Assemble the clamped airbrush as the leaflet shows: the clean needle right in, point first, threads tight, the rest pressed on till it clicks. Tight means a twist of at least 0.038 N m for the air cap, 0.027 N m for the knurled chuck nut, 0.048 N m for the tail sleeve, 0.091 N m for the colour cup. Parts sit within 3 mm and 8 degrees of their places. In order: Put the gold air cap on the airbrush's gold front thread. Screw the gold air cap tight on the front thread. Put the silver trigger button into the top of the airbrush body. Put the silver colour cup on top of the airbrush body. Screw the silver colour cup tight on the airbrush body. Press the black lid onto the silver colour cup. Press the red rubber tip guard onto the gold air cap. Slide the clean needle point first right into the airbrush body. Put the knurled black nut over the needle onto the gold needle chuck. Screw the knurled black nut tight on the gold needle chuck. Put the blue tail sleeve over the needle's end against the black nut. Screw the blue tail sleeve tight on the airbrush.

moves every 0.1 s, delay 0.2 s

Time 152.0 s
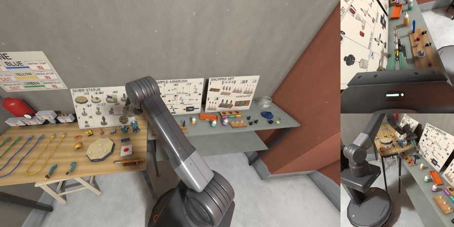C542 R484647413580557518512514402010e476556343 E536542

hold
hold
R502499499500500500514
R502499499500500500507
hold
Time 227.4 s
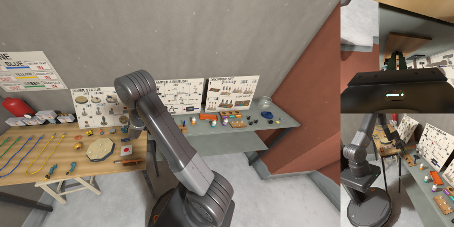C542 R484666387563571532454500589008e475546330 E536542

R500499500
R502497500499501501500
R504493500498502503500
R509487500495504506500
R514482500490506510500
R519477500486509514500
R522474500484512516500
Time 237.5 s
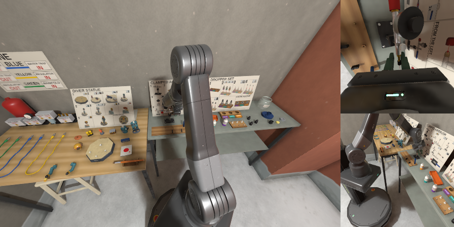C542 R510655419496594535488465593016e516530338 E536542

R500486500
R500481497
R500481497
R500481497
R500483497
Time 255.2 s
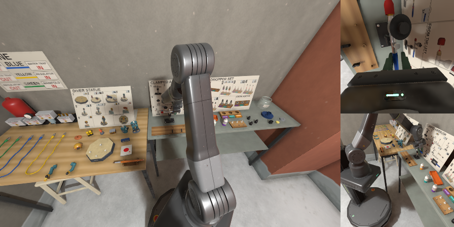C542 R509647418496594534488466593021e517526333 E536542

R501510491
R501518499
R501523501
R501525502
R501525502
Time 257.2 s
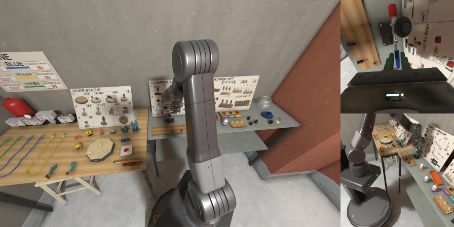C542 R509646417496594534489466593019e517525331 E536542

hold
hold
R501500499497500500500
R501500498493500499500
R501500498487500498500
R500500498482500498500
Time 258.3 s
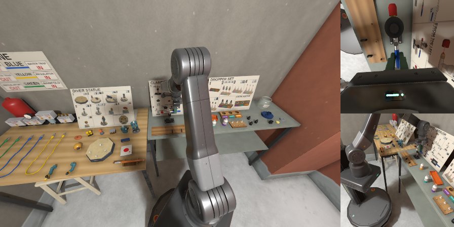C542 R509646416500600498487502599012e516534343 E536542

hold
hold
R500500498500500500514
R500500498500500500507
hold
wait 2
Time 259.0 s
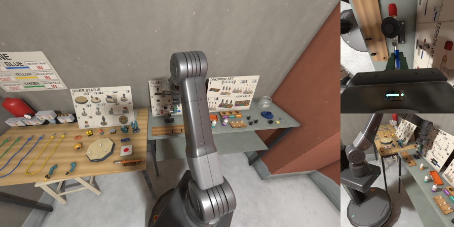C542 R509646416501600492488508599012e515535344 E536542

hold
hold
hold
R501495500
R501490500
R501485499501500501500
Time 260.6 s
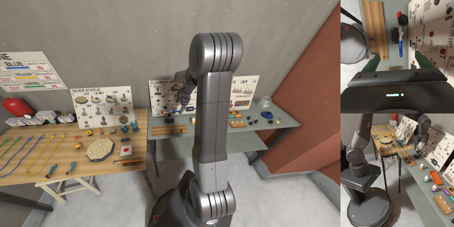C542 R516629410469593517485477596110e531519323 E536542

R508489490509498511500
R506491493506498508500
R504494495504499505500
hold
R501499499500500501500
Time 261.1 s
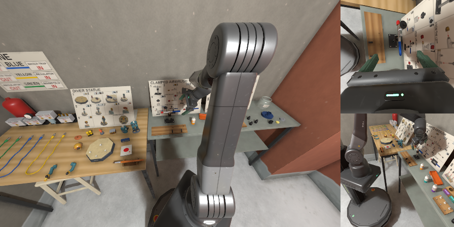C542 R520623405450581531489459590110e537515316 E536542

hold
hold
hold
hold
hold
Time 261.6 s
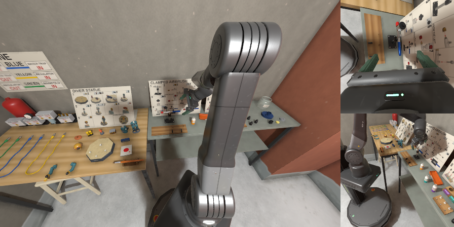C542 R520623405449580531489458590110e537516316 E536542

hold
hold
hold
hold
hold
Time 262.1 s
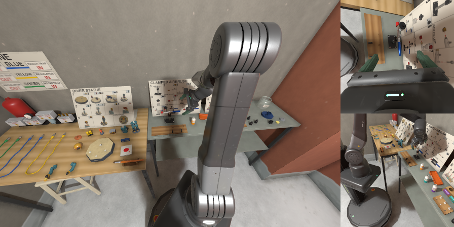C542 R520623405449580531489458590110e537516316 E536542

hold
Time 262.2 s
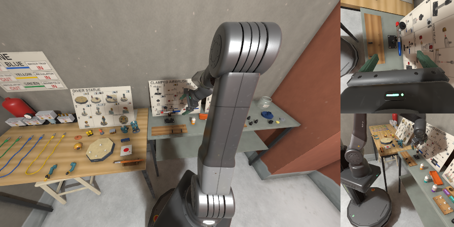C542 R520623405449580531489458590110e537516316 E536542

hold
R500499499
done
